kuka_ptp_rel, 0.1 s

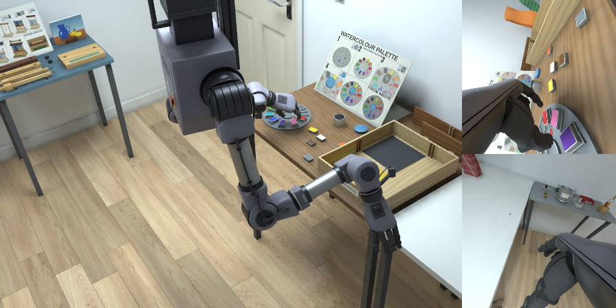R joints 1 13 107 -11 -97 96, 439 -401 129, 25 23 -94, -2 -97 -24, 96, tips 15 -12 123, 26 105 124, 5 106 125, -16 106 122, -40 102 103. L joints -18 16 106 7 -33 -34, 436 382 62, 39 43 -81, -83 54 -12, 34, tips 15 -13 124, 23 -80 126, 5 -44 74, -11 -40 66, -27 -38 59. Torso joints 634. Base. Camera -222 -1359 1307, 17 77 -61, 96 -28 -8

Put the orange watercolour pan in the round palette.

L: PTP_REL {A1 2.02, A2 -1.65, A3 -0.18, A4 4.24, A5 -2.19, A6 -7.05}
